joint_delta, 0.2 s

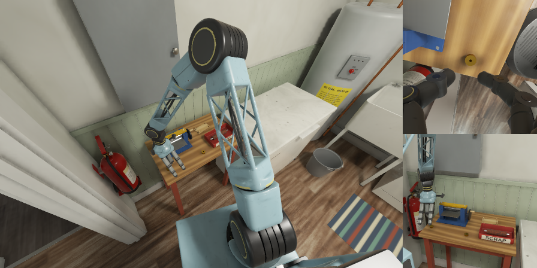R joints -1 40 31 119 -40 32 -150, 566 250 110, 0 -1 -100, -85 -52 0, 34, tips 0 -35 175, 30 123 159, 0 22 176, -30 123 159. Torso joints 567. Camera 16 183 916, 64 -18 -75, -27 -96 0

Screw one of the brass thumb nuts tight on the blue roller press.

R466531460501468460537508t500501501i500502497m500510503r500502498
